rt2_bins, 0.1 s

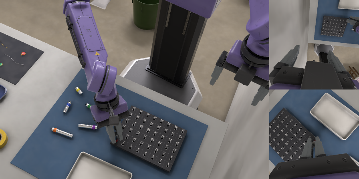R 629 104 53, 23 36 -91, 84 -54 0, 12. L 479 337 319, 0 0 -100, 0 -100 0, 94. Camera 954 305 912, -49 -23 -84, -51 86 6

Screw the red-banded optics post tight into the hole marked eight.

0 128 128 128 128 128 86 235 128 128 128 128 128 128 0
